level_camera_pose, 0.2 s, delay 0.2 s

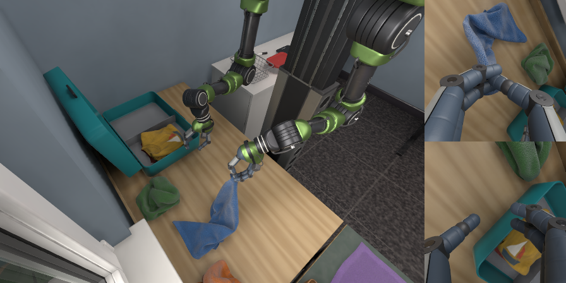R -56 770 611, -34 91 -25, -93 -36 -7, 40, tips 0 -29 145, 12 28 146, -12 28 147. L 108 688 409, -36 89 -28, -93 -34 12, 0, tips 0 0 140, 12 0 143, -12 -3 144. Base. Camera 942, 3 77 64, 100 -3 0
R486693403466591475407464493040t500500500i500500500m500500500 L527672352464589472407466512000t500500500i500500500m500500500 B500500500

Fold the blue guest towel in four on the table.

Rt500501500 L518660353454581464411457517000t500481488i500517490m500519489
